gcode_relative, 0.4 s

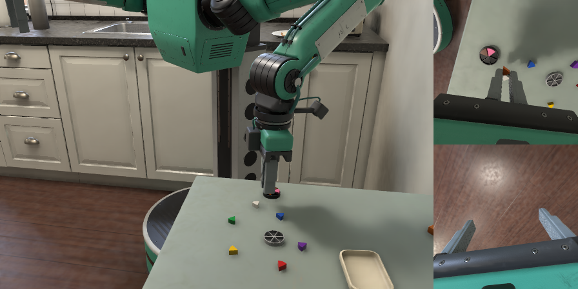R 576 37 302, 0 0 -100, 0 100 0, 110. L 292 645 45, 4 1 -100, 48 88 2, 12. Camera 727 1115 418, -51 -75 -41, -83 56 -1

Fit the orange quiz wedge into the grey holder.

T2 G91 G1 X39.9 Y45.5 Z2.6 A0.1 B-5.0 C-38.3 S11.3
